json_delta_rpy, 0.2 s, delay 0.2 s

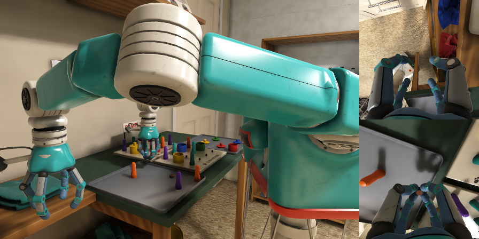R 484 -240 56, 0 0 -100, -80 -60 0, 11, tips 0 -11 123, 12 0 122, 0 13 122, -12 0 122. L 575 244 112, 0 0 -100, 99 13 0, 60, tips 0 37 123, 37 0 123, 0 -37 123, -37 0 123. Base. Camera 289 676 363, 8 -98 -16, -100 -8 1

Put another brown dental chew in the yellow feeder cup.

{"right": {"position": {"x": -35.5, "y": -17.3, "z": 10.4}, "rotation": {"roll": 0.1, "pitch": 0.2, "yaw": -1.4}, "grip": 0.00}, "left": {"grip": 0.48}}
